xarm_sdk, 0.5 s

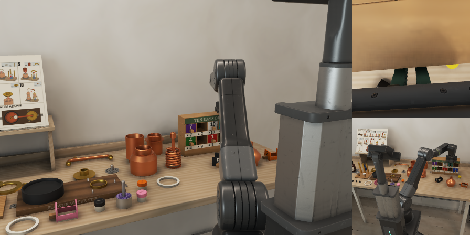R 687 -350 129, 20 0 -98, 0 -100 0, 12. Base. Camera -522 434 506, 89 -39 -23, -40 -92 0
arm.set_servo_cartesian([686.7, -349.8, 129.2, -179.9, -11.6, 0.0])
arm.set_gripper_position(95)
base.move(0.0, 0.0, 0.0)

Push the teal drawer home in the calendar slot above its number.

arm.set_servo_cartesian([689.7, -350.0, 128.7, -179.9, -11.7, 0.0])
arm.set_gripper_position(187)
